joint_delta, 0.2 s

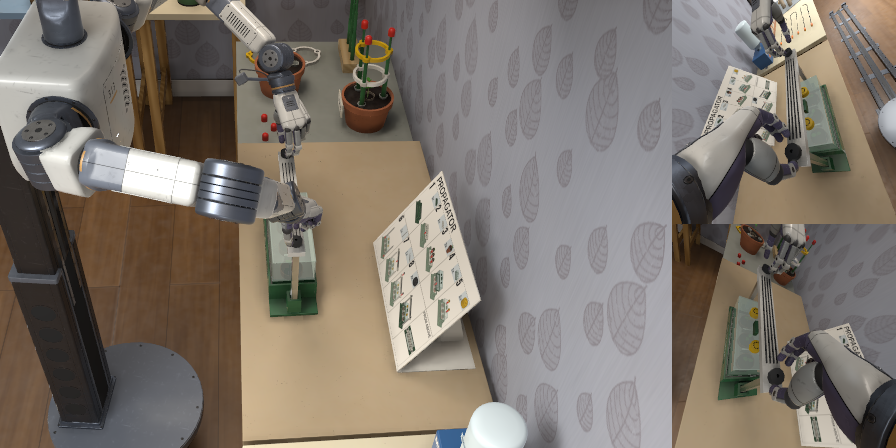R joints 100 21 -137 103 61 -10 37, 486 -15 1054, 0 0 -100, 37 93 0, 39, tips 15 20 124, 24 74 126, 6 74 125, -10 40 66, -22 39 59. L joints 67 75 -96 108 102 -35 -44, 445 294 1055, -1 0 -100, -47 88 1, 40, tips 14 -19 124, 23 -74 125, 7 -74 125, -10 -40 66, -22 -39 59. Torso joints 931. Camera 521 -1214 2295, 3 71 -71, 100 2 7

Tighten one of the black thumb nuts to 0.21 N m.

R548451424487453592562501t500500500i500501500m500500500r500500500l500500500 L505511490525433530602501t500500500i500499500m500499500r500500500l500500500
